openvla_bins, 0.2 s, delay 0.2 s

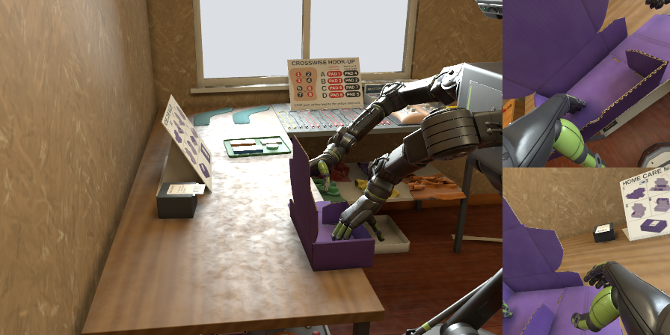R 193 69 1534, -8 84 -53, -100 -3 9, 62, tips 15 8 124, 21 86 125, 4 86 125, -13 86 121, -27 88 109. L 289 200 1309, 22 91 35, 98 -22 -3, 96, tips 15 13 123, 21 -105 124, 4 -107 125, -13 -107 121, -28 -104 102. Base. Camera 1447, -2 -93 -36

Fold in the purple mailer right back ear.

94 135 123 122 117 137 166 128 128 128 128 128 128 128 128 128 128 128 128 128 128 128 128 128 128 128 128 128 255 128 128 128 128 128 128 128 128 128 128 128 128 128 128 128 128 128 128
